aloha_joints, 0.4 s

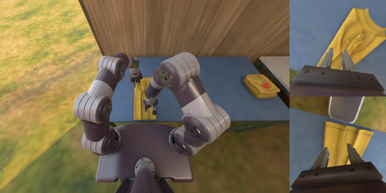R joints -33 11 40 114 2 14 7, 299 -35 69, 1 2 -100, -41 91 1, 58. L joints -14 31 40 62 3 48 -143, 507 68 88, -2 -3 -100, 41 -91 2, 32. Torso joints 691. Base. Head 0 60. Camera 9 0 750, 50 0 -87, 0 -100 0
[-0.249, 0.533, 0.696, 1.089, 0.045, 0.832, -2.498, 0.34, -0.568, 0.185, 0.693, 1.994, 0.028, 0.251, 0.113, 0.62, 0.691, 0.000, 0.000, 0.000, 0.000, 1.047]

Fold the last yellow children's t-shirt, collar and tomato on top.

[-0.178, 0.339, 0.799, 1.289, 0.066, 0.739, -2.358, 0.38, -0.519, 0.123, 0.717, 2.058, 0.044, 0.214, -0.166, 0.52, 0.691, 0.000, 0.000, 0.000, 0.000, 1.047]
